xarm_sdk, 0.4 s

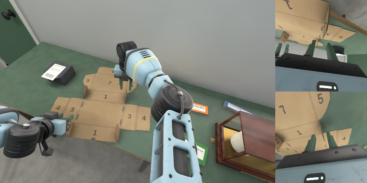R 568 -167 951, -18 2 -98, -9 -100 0, 36. L 382 80 958, 68 -7 -73, 9 100 0, 36. Base. Camera 138 -201 1500, 59 -4 -80, 2 -100 6
right.set_servo_cartesian([567.5, -167.1, 950.6, -179.9, 10.5, -5.1])
right.set_gripper_position(278)
left.set_servo_cartesian([382.1, 80.2, 957.7, -179.7, 43.3, 175.0])
left.set_gripper_position(278)
base.move(0.0, 0.0, 0.0)

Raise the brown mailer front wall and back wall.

right.set_servo_cartesian([567.6, -167.1, 949.6, -179.9, 10.5, -5.1])
left.set_servo_cartesian([338.8, 84.7, 950.8, -180.5, 47.9, 174.8])
